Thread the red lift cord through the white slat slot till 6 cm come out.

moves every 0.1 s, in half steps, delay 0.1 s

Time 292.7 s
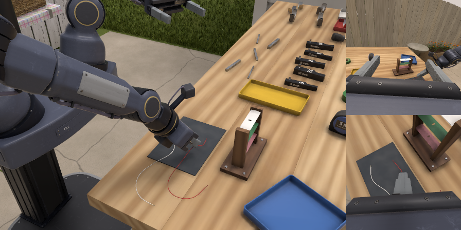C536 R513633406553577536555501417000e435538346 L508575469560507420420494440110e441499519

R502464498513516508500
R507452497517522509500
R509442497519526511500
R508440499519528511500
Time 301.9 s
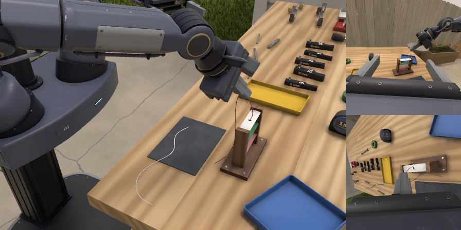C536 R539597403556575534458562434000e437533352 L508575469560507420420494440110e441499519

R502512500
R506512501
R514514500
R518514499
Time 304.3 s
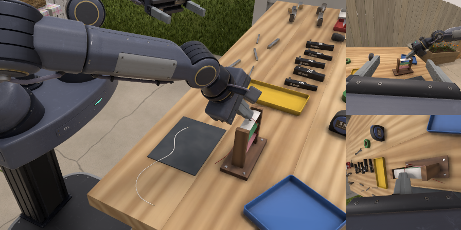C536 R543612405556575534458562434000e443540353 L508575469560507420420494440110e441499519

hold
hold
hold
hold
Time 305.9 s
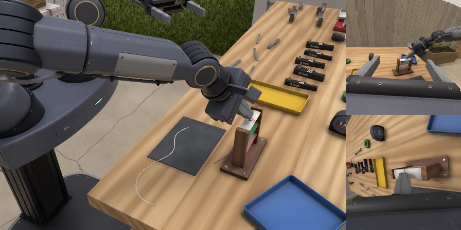C536 R543612405556575534458562434000e443540353 L508575469560507420420494440110e441499519

hold
hold
hold
hold
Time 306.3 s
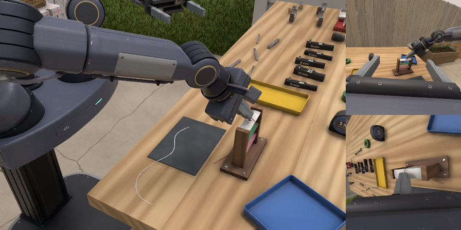C536 R543612405556575534458562434000e443540353 L508575469560507420420494440110e441499519

hold
hold
hold
hold
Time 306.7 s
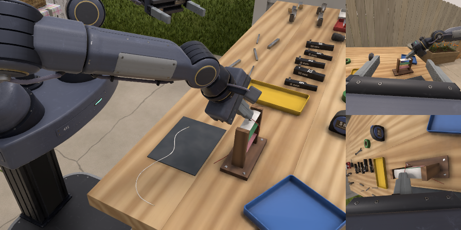C536 R543612405556575534458562434000e443540353 L508575469560507420420494440110e441499519

hold
hold
hold
hold
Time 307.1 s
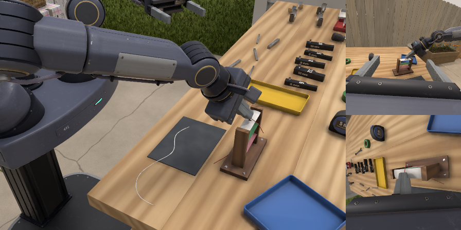C536 R543612405556575534458562434000e443540353 L508575469560507420420494440110e441499519

hold
hold
hold
hold
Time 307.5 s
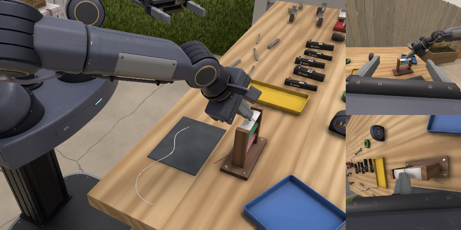C536 R543612405556575534458562434000e443540353 L508575469560507420420494440110e441499519

hold
hold
hold
hold
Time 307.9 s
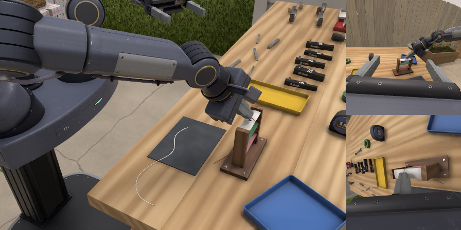C536 R543612405556575534458562434000e443540353 L508575469560507420420494440110e441499519

hold
hold
R498494500
R496490499
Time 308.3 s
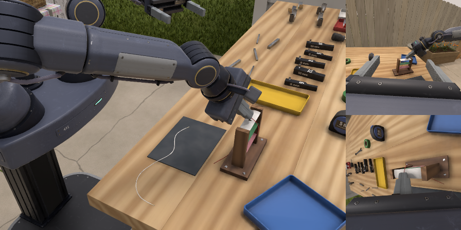C536 R543612405556575534457562434000e443540353 L508575469560507420420494440110e441499519

R496484497
R495478495
R493472495
R493466495
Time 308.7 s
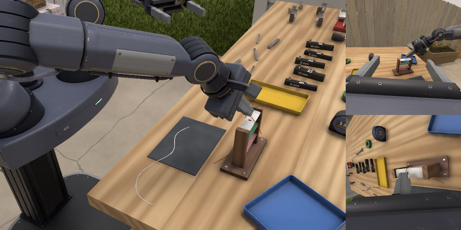C536 R542607404556575534457562434000e441538353 L508575469560507420420494440110e441499519

R492460497
R490460496
R492462497
R492468497
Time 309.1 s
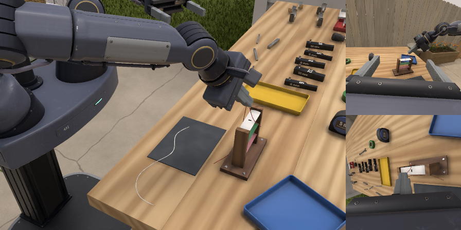C536 R541599403556575534457562434000e438535352 L508575469560507420420494440110e441499519

R492472497
R492474499
R494480499
R496482499
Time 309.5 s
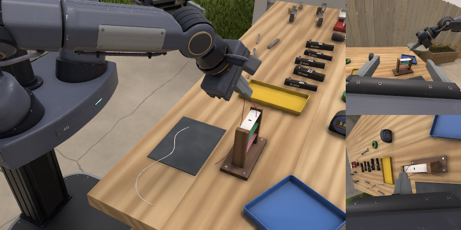C536 R539594403556575534458562434000e436532352 L508575469560507420420494440110e441499519

R496488499
R496492499
hold
hold
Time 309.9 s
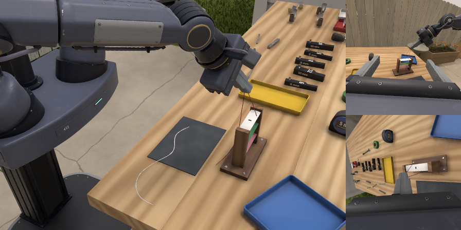C536 R539592403556575534458562434000e436532352 L508575469560507420420494440110e441499519

hold
hold
hold
hold
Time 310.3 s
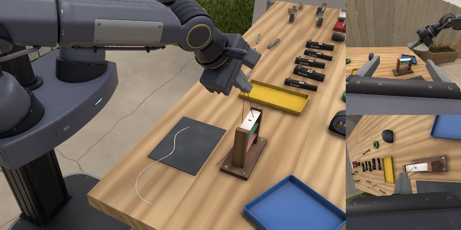C536 R539592403556575534458562434000e436532352 L508575469560507420420494440110e441499519

hold
hold
hold
hold
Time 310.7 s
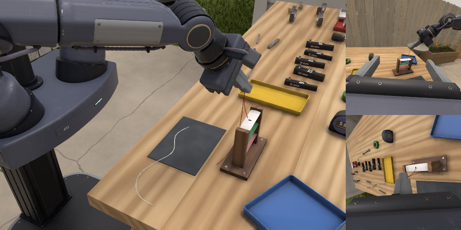C536 R539592403556575534458562434000e436532352 L508575469560507420420494440110e441499519

hold
hold
hold
hold
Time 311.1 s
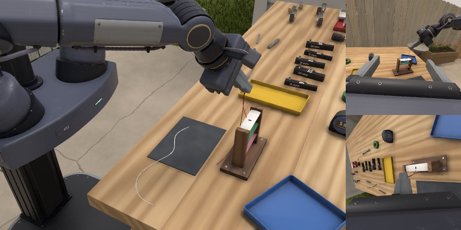C536 R539592403556575534458562434000e436532352 L508575469560507420420494440110e441499519

hold
hold
hold
hold
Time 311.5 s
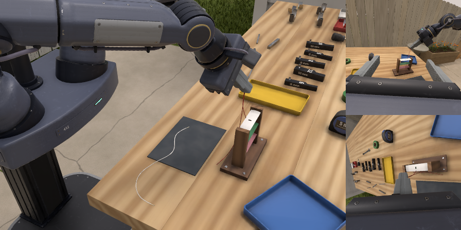C536 R539592403556575534458562434000e436532352 L508575469560507420420494440110e441499519

hold
hold
hold
hold
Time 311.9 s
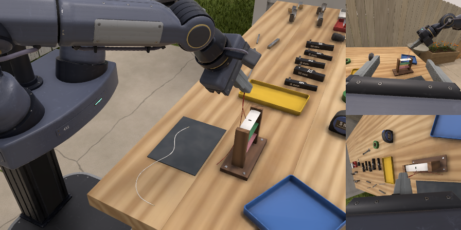C536 R539592403556575534458562434000e436532352 L508575469560507420420494440110e441499519

hold
hold
hold
hold
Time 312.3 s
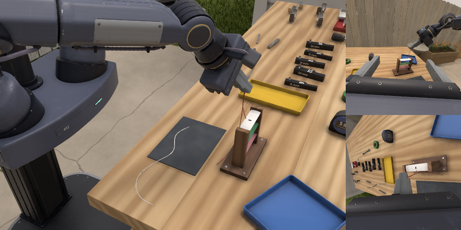C536 R539592403556575534458562434000e436532352 L508575469560507420420494440110e441499519

hold
hold
hold
hold
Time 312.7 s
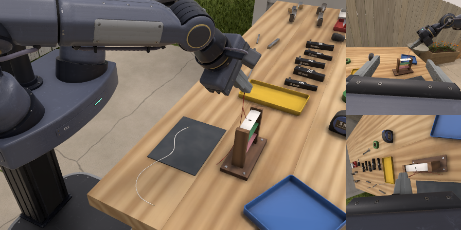C536 R539592403556575534458562434000e436532352 L508575469560507420420494440110e441499519

hold
hold
hold
hold
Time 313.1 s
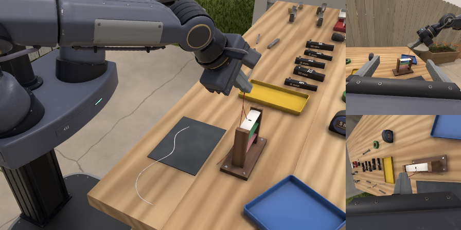C536 R539592403556575534458562434000e436532352 L508575469560507420420494440110e441499519

hold
hold
hold
hold
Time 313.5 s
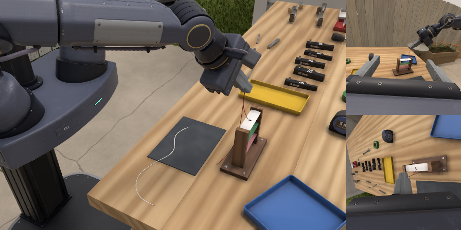C536 R539592403556575534458562434000e436532352 L508575469560507420420494440110e441499519

hold
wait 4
R500498500
R502498502
R504500503
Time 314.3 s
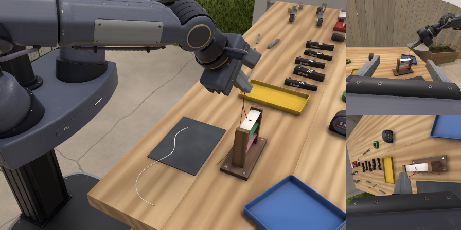C536 R540592403556575534458562434000e436532352 L508575469560507420420494440110e441499519

R506500503
R504500503
R502502502
R502502500
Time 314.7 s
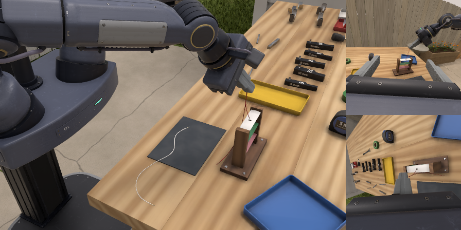C536 R541593403556575534458562434000e437533353 L508575469560507420420494440110e441499519

hold
hold
hold
hold
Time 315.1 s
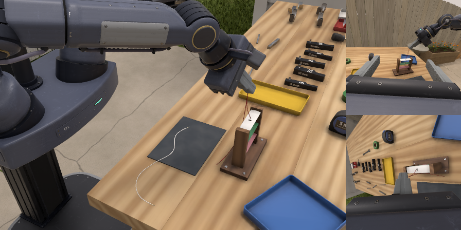C536 R541593403556575534458562434000e438533353 L508575469560507420420494440110e441499519

hold
hold
hold
hold
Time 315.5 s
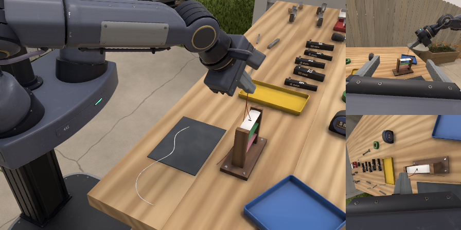C536 R541593403556575534458562434000e438533353 L508575469560507420420494440110e441499519

hold
R496500501
hold
R496500501
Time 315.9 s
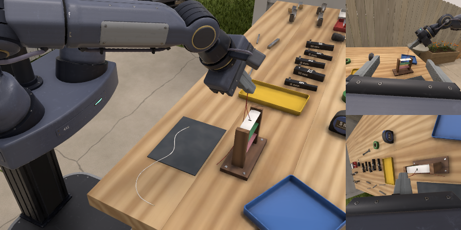C536 R541593404556575534458562434000e438533353 L508575469560507420420494440110e441499519

R496502501
hold
R498504500
R498506500
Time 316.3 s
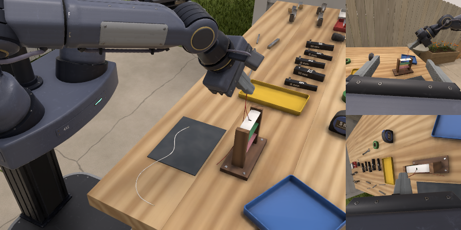C536 R541594404556575534458562434000e438533353 L508575469560507420420494440110e441499519

R498506500
R500506500
R502508500
R502508500
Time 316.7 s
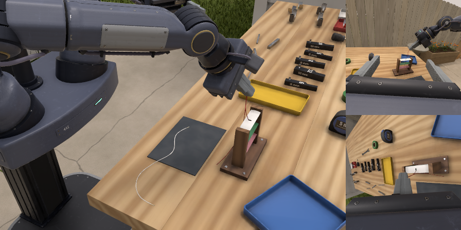C536 R541595404556575534457562434000e438534353 L508575469560507420420494440110e441499519

hold
hold
R498498500
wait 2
R500502502
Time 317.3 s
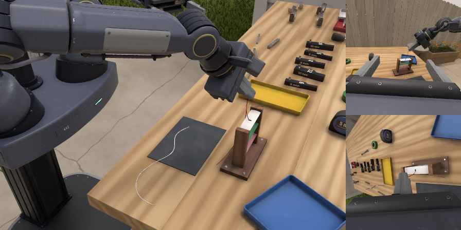C536 R542597404556575534458562434000e439534353 L508575469560507420420494440110e441499519

R500506502
R500510502
R499516504
R499522506
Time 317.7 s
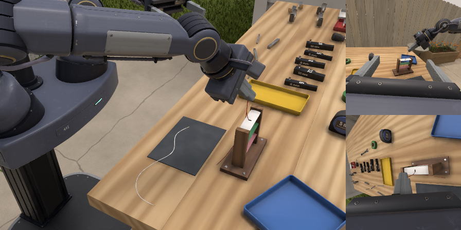C536 R542599404556575534458562434000e440535353 L508575469560507420420494440110e441499519

R497524504
R500524502
R504524499
R509524495
